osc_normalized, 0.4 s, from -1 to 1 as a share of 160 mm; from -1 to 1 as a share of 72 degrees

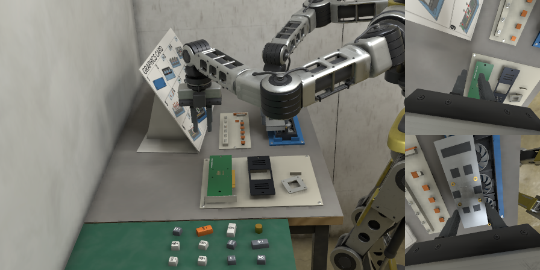R 361 133 54, 0 0 -100, -88 -48 0, 57. L 467 377 123, 0 -1 -100, -88 -47 0, 27. Base. Camera -186 1391 722, 48 -75 -46, -86 -51 -7

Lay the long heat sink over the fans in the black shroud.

[-0.140, -0.077, -0.017, 0.000, 0.000, 0.000, 0.16, 0.000, 0.000, 0.000, 0.000, 0.000, 0.000, 0.52, 0.000, 0.000, 0.000]
